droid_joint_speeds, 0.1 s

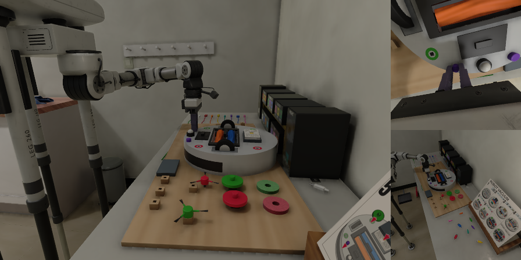R joints -85 90 84 129 87 95 138, 588 133 96, 1 0 -100, -2 -100 0, 16. Torso joints 640. Base. Camera 720 -696 339, -15 95 -29, 99 15 -2

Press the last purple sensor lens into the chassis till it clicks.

[0.00, 0.11, -0.19, 0.01, -0.21, 0.10, -0.03, 1.00, 0.000, 0.000, 0.000, 0.00]
